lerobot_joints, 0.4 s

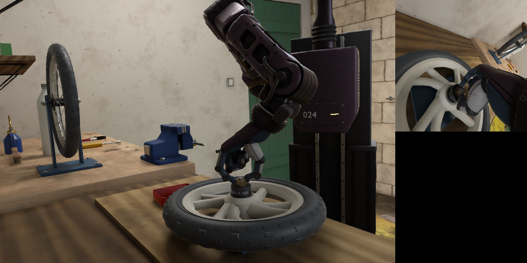R joints 121 4 -140 92 108 -81 152, 503 -93 105, 0 0 -100, 10 -100 0, 6, tips 7 27 90, 16 52 93, 5 38 53, -8 36 47, -19 35 42. Torso joints 637. Base. Camera 1036 119 278, -87 -48 -12, -48 88 -6
{"j1.pos": 121.1, "j2.pos": 4.0, "j3.pos": -139.6, "j4.pos": 91.7, "j5.pos": 108.4, "j6.pos": -81.1, "j7.pos": 152.0, "grip.pos": 7, "thumb_x.pos": 6.9, "thumb_y.pos": 26.6, "thumb_z.pos": 90.4, "index_x.pos": 15.9, "index_y.pos": 52.1, "index_z.pos": 92.8, "middle_x.pos": 5.4, "middle_y.pos": 37.8, "middle_z.pos": 53.0, "ring_x.pos": -8.1, "ring_y.pos": 35.9, "ring_z.pos": 46.9, "little_x.pos": -18.6, "little_y.pos": 34.8, "little_z.pos": 42.4, "t1.pos": 636.7, "forward.pos": 0.0, "left.pos": 0.0, "turn_left.pos": 0.0}

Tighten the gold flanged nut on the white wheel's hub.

{"j1.pos": 122.1, "j2.pos": 3.7, "j3.pos": -140.2, "j4.pos": 91.8, "j5.pos": 109.6, "j6.pos": -80.9, "j7.pos": 151.1, "grip.pos": 43, "thumb_x.pos": 8.9, "thumb_y.pos": 5.1, "thumb_z.pos": 94.4, "index_x.pos": 13.4, "index_y.pos": 77.7, "index_z.pos": 96.8, "middle_x.pos": 5.4, "middle_y.pos": 37.8, "middle_z.pos": 58.0, "ring_x.pos": -8.1, "ring_y.pos": 34.9, "ring_z.pos": 49.9, "little_x.pos": -17.6, "little_y.pos": 33.8, "little_z.pos": 46.4, "t1.pos": 637.5, "forward.pos": 0.0, "left.pos": -0.1, "turn_left.pos": 0.0}
